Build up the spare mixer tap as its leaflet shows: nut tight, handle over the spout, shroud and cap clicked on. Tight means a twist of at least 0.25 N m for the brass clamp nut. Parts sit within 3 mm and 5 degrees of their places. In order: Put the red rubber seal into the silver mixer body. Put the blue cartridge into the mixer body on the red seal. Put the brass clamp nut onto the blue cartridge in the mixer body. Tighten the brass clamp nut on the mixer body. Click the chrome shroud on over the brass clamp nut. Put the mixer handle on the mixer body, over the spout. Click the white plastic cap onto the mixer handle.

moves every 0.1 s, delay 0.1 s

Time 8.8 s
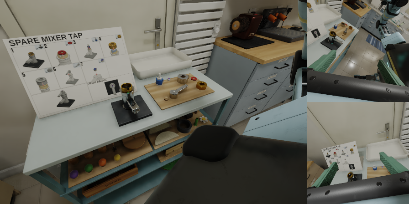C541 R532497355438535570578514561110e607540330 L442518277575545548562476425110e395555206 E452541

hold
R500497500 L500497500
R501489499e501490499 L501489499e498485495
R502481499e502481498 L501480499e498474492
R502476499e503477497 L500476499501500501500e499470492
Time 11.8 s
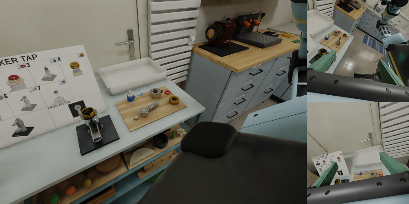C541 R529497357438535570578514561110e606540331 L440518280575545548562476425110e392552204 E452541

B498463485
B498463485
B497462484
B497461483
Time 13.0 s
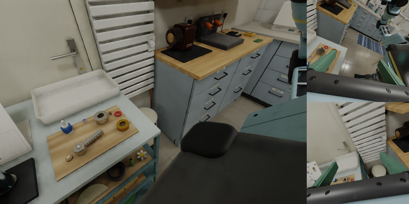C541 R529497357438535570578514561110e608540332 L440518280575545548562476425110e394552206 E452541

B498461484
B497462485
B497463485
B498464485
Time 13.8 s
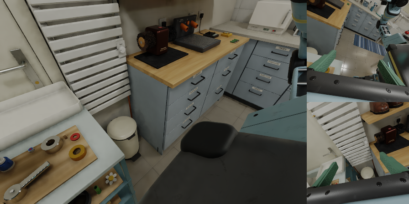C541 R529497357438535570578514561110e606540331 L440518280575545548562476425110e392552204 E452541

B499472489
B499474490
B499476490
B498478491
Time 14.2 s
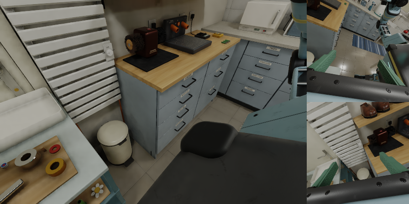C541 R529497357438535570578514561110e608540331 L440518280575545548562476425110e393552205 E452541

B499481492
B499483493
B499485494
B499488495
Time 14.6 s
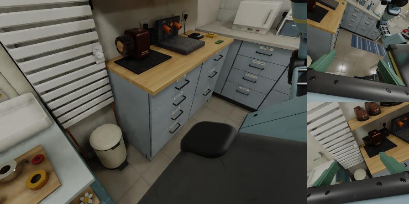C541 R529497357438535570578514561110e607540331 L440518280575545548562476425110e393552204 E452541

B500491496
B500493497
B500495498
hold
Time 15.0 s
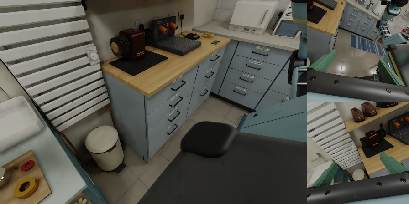C541 R529497357438535570578514561110e606540331 L440518280575545548562476425110e392552204 E452541

hold
hold
hold
hold
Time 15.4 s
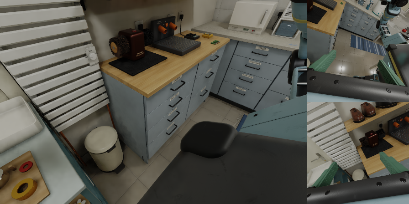C541 R529497357438535570578514561110e606540331 L440518280575545548562476425110e392552204 E452541

hold
hold
hold
E504500
E520499
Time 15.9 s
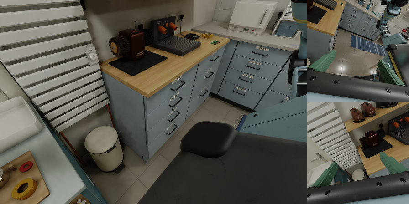C541 R530497357438535571578514561110e607540331 L440518280575545548562476425110e392552204 E452541

E547498
E579497
E609496
E633494
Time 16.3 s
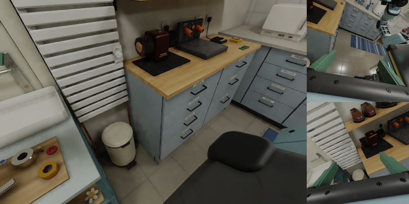C541 R556497348455535582589514543110e626540306 L452518292584545531545476414110e389552228 E464541

E651493
E659493
E658494
E647494
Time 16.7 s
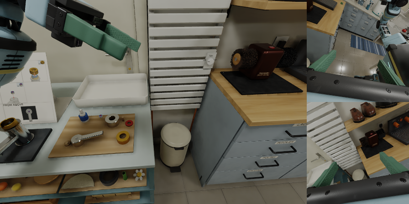C539 R617498291513535593597514481110e647541216 L499519308586545475484476404110e411552294 E501539

E628495
E601496
E569497
hold
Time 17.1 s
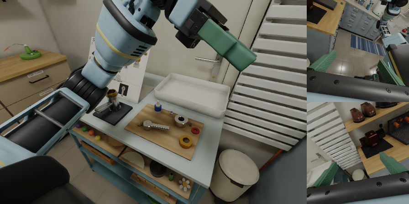C538 R633498222559535573574514434110e620541142 L541519297560545434437476426110e458553331 E532538

hold
hold
hold
hold
hold
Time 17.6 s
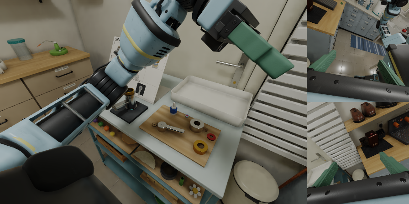C538 R632498211565535567568514428110e612541132 L547519294554545429431476432110e467553335 E537538

hold
L503507505502493502460
L506515511505486504460
L508523517507479507460
L509528521508474509460
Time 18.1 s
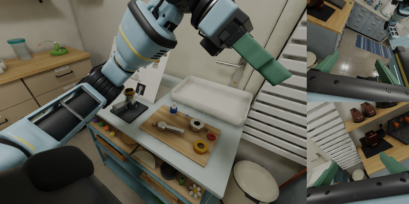C538 R632498211565535567568514428110e612541132 L549525298563553443446477419080e462552336 E537538

L510530523508472510500
L509530523507472511500
L508530523506472512500
L507530523505472513500
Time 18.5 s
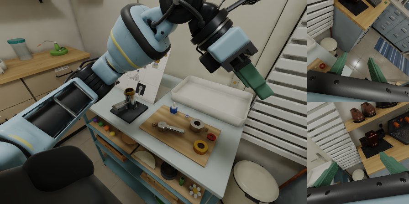C538 R632498211565535567568514428110e612541132 L553538307570568478488481403055e457548337 E537538

L507530523503471513500
L506530522502471513500
L505530521501472513500
L505529520499472513500
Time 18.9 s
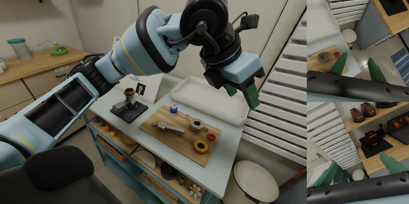C538 R632498211565535567568514428110e612541132 L556550316560580504527485405055e460545337 E537538

L505530519497471513500
L504530519496471513500
L504531519495471512500
L504531517494472512500
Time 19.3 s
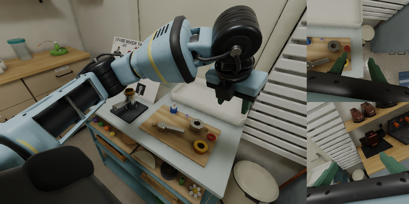C538 R632498211565535567568514428110e612541132 L558564325535591522570490430055e471544334 E537538

L503533516493472511500
L504534516492472510500e521498491
L504538515491472509500e519501491
L504538514491474507500
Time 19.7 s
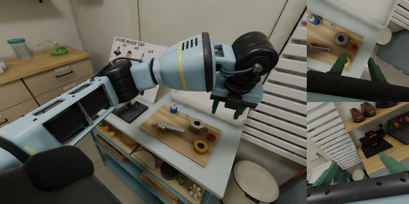C538 R632498211565535567568514428110e612541132 L560579332510597520594497466055e480544330 E537538

L503535509493481505500
L502527505496489502500
L501515502
L500504501500499500500
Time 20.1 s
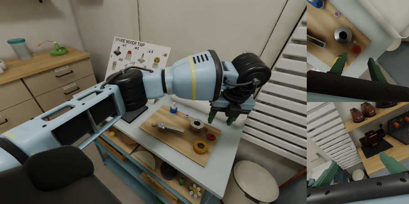C538 R632498211565535567568514428110e612541132 L561591335502599514599500485055e484550327 E537538

L500500500
hold
L500501500500500500493
L500508501
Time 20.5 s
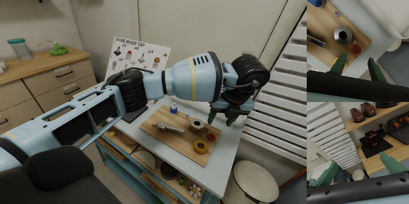C538 R632498211565535567568514428110e612541132 L561591335502599514599500485053e484550327 E537538

L499517502
L499524503
L500528503
L500530502
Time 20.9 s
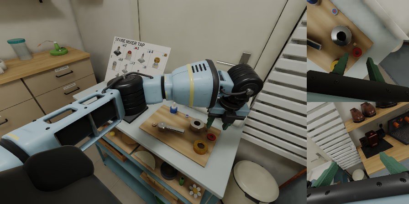C538 R632498211565535567568514428110e612541132 L561601336502599514599500485048e484555327 E537538

L500529502
L499524502
L499519501500501500500
L500510500
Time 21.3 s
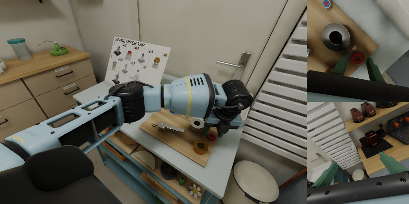C538 R632498211565535567568514428110e612541132 L561610337502599514599500485048e483559327 E537538

hold
hold
L500500500500500500474
hold
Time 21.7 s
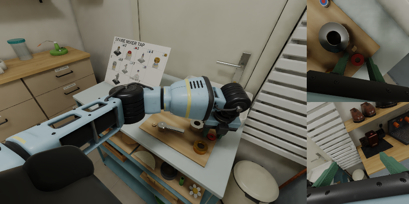C538 R632498211565535567568514428110e612541132 L561612337502599514599500484038e483560327 E537538

hold
hold
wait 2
L500489500
L500476500
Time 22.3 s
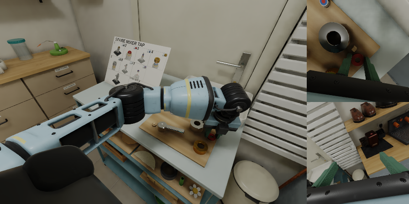C538 R632498211565535567568514428110e612541132 L561612337502599514599500484032e483560327 E537538

L500462500
L500453500
L500447500
L499446500
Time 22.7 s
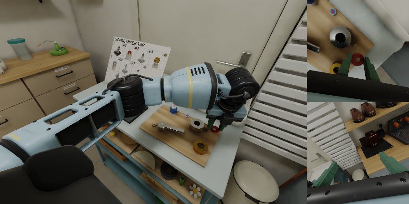C538 R632498211565535567568514428110e612541132 L561594337502599514599500484032e484550328 E537538

L494449503e499467501
L487454508e488461504
L472470517e470471512
L458487523e457489518
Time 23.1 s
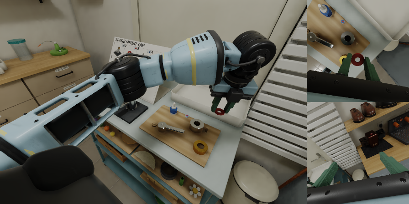C538 R632499211565535567568514428110e612543133 L557574339502599514599500484032e478537330 E537538

L451498526499500500500e453501518
Re500499500 L452498527
L452502527500501500500e453504512
L451506526499501501500e454504509
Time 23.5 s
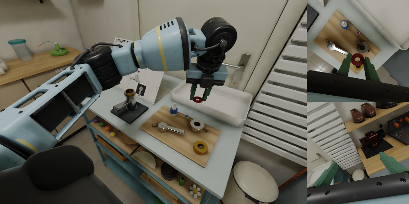C538 R632499211565535567568514428110e612542132 L536573350503599514599500484032e458538337 E537538

L452500527500501500500
L451505527
L451504527
L451503526500501501500
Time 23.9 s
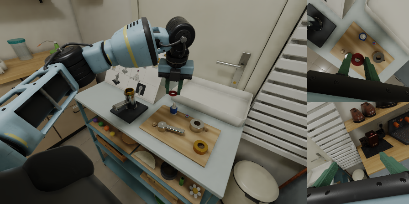C538 R632498211565535567568514428110e612541132 L518573360503599514598500482032e443538338 E537538

L451503526
L452503526500501500500
L451503527
L451504527
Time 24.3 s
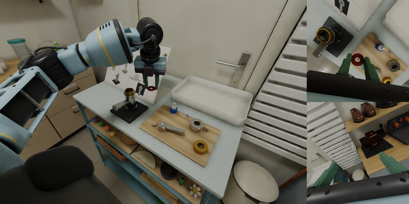C538 R632498211565535567568514428110e612541132 L494575373503599514598500481032e423541336 E537538

L454507525
L460510522500501501500
L471514516
L484517508
